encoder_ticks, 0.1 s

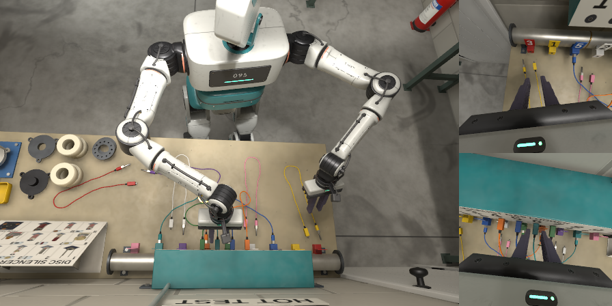R joints 101 23 -96 73 81 -80 62, 641 -145 241, 36 -6 -93, -18 -98 -1, 29. L joints 106 44 -115 97 78 -61 60, 593 242 172, 42 2 -91, 5 -100 0, 29. Torso joints 356. Base. Camera 657 -198 1214, -30 14 -94, 17 98 9
3194,2311,952,2881,2974,1139,2748,29,3258,2547,737,3148,2938,1352,2732,29,356,0,0,2048

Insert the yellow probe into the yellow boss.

3205,2314,958,2891,2980,1124,2752,29,3207,2547,713,3086,2910,1414,2719,29,355,0,0,2048
